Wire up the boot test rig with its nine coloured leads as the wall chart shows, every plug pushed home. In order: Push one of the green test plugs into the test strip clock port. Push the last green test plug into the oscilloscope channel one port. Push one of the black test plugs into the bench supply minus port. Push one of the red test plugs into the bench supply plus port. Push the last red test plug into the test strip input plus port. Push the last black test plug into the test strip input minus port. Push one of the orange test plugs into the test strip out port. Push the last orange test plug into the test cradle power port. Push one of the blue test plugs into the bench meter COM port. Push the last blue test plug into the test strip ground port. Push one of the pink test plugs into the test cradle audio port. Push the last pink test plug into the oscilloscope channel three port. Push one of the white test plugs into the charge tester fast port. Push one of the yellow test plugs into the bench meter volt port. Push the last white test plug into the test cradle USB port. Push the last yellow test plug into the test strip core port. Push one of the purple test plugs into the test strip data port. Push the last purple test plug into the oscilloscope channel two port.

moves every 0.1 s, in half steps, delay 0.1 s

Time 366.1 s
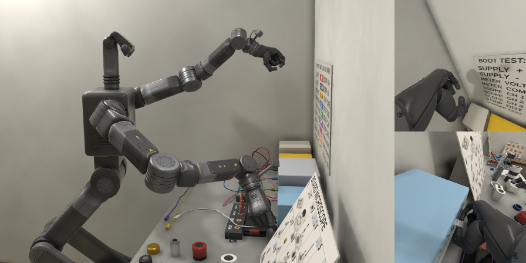C512 R557638517543590493483500402009t518530607i520563608m506545563r490543555l478542550e471584512 L591520646542590487421530446009t517470607i518436608m507456574r490460566l479461559e494526675

Rt499497499i498506500m500498507r500499505l501498506
Ri497503500m500499507r500497505l500500504
Ri498500500m500500506r500498506l500499502
Ri499498500r500499505l500500502
hold
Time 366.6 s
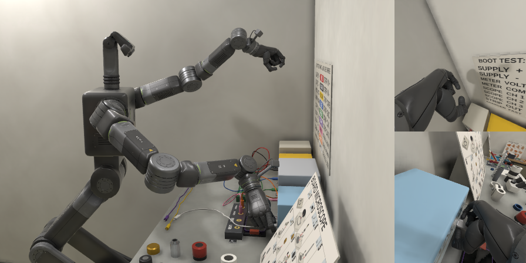C512 R557638517543590493483500402016t518526606i517570608m506543572r490540562l478540555e471584512 L591520645542590487421530446009t517470607i518436608m507456574r490460566l479461559e494526676

Ri500499500r500500502
Rr500500502l501500502
R496496502r500500501
R492498504500504506500
R488498505501508510500l500499501
R488496507501508510500
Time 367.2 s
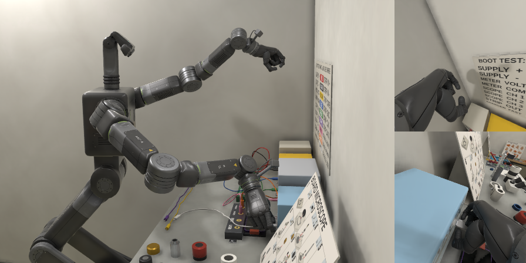C512 R556638517541591492481500402015t517526606i517568608m506544574r490540566l479540559e471584512 L591520645542590487421530446009t517470607i518436608m507456574r490460566l479461559e494526676

R488496505501508510500
hold
hold
hold
Rt500505500i501495500
hold
